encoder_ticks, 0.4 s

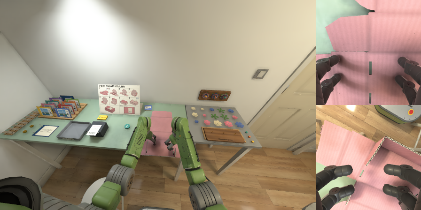R joints -15 -9 54 67 126 139 24, 496 -89 90, 7 0 -100, -46 89 -3, 46, tips 19 -31 131, 18 31 130, -18 31 131, -18 -31 131. L joints -10 4 42 53 141 116 -120, 553 119 18, 7 0 -100, -2 -100 0, 100, tips 18 58 146, 18 -58 147, -18 -58 147, -18 58 147. Torso joints 734. Base. Camera 112 6 789, 76 5 -65, 6 -100 0
1876,1949,2657,2812,3480,3626,2321,46,19,-31,131,18,31,130,-18,31,131,-18,-31,131,1937,2093,2522,2647,3649,3367,678,100,18,58,146,18,-58,147,-18,-58,147,-18,58,147,734,0,0,2048

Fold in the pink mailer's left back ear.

1888,2049,2580,2772,3460,3670,2572,46,19,-31,131,18,31,130,-18,31,130,-18,-32,131,1923,2093,2502,2644,3639,3336,709,100,18,58,147,18,-58,147,-18,-57,147,-18,61,148,733,0,0,2048
